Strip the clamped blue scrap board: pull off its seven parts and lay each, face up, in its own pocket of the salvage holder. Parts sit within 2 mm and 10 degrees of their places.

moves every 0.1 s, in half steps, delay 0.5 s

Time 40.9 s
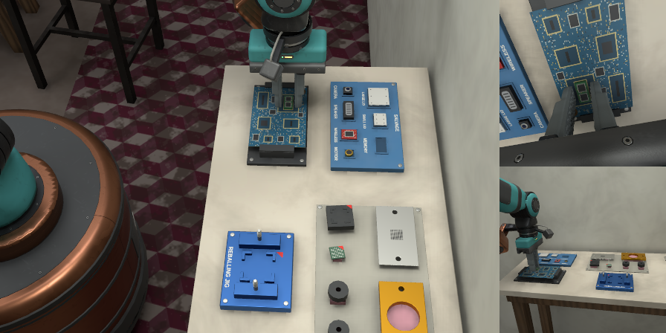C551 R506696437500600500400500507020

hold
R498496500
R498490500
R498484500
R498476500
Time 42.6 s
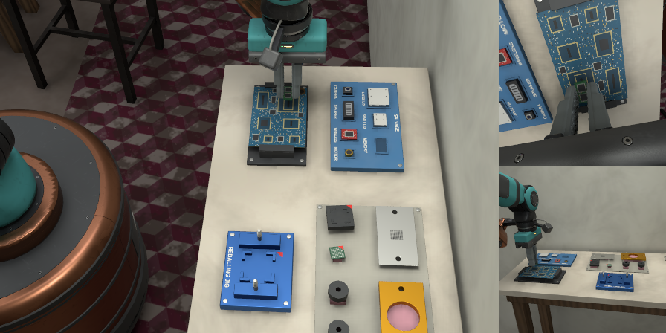C551 R506691437500600500400500507013

R591498442
R589500442
R579508447
R566516457
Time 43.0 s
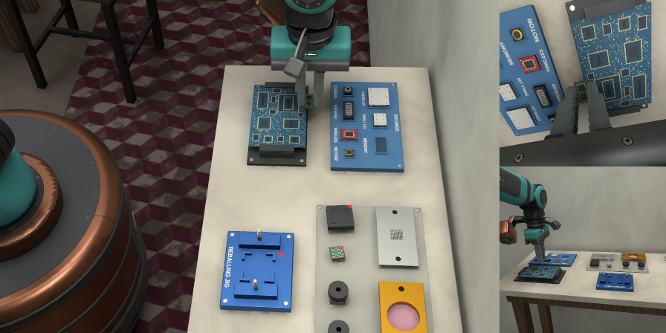C551 R516691431500600500400500507013

R545520470
R527522482
R510520492
R503520497
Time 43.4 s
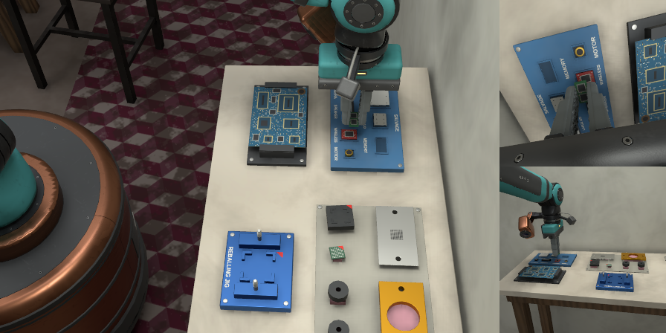C551 R532691421500600500400500507013

R499516498
R498510500
R498504500
hold
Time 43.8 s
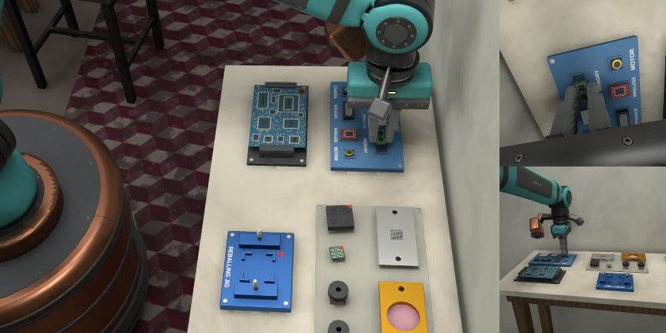C551 R541695416500600500400500507013

hold
R498498500500500500513
hold
hold
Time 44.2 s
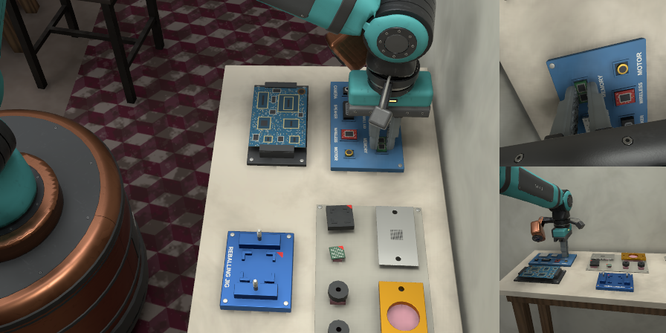C551 R541698416500600500400500507013

hold
hold
hold
R498490500
R496478499
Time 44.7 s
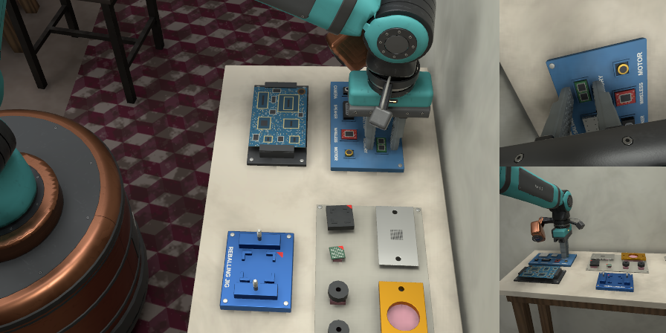C551 R541698416500600500400500507026

R494456501
R487436501500500498535
R476418504
R463408507500500500540
R450410510500500500540
R445420513500500500534
R452442511
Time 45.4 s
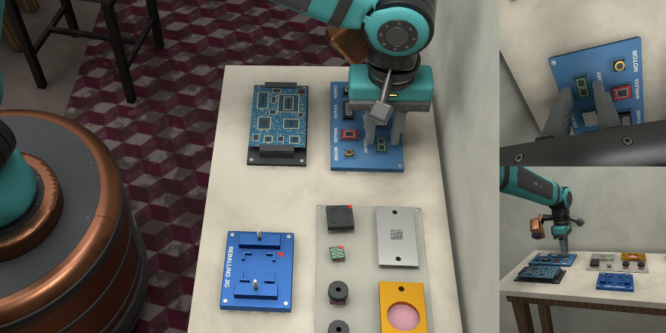C551 R541694416500600500400500507027

R463460507
R481480503
hold
hold
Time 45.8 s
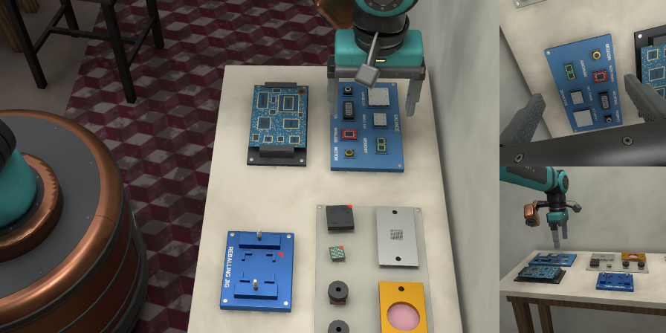C551 R534679418501600500400501507108

hold
hold
hold
hold
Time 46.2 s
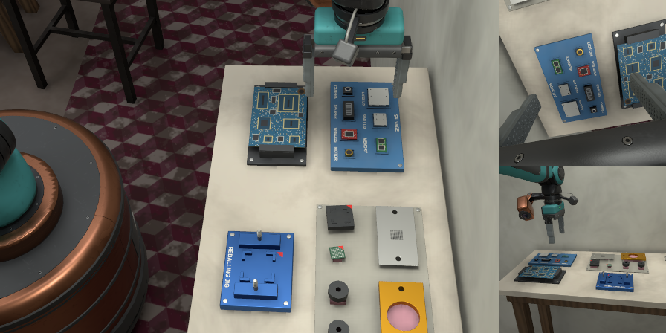C551 R529673419501600500400501507110

hold
hold
hold
hold
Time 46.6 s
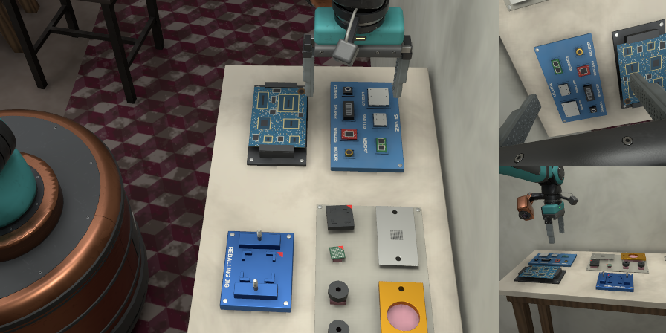C551 R529673419500600500400500507110

hold
hold
hold
hold
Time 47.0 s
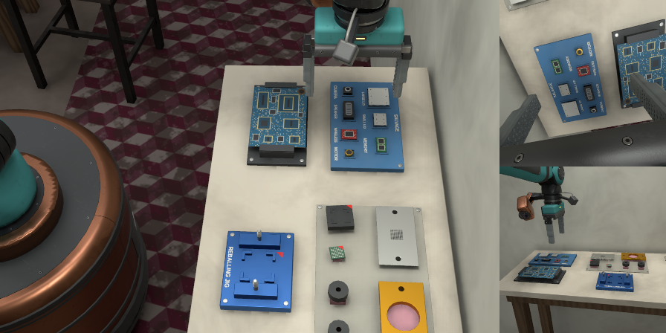C551 R529673419500600500400500507110

done
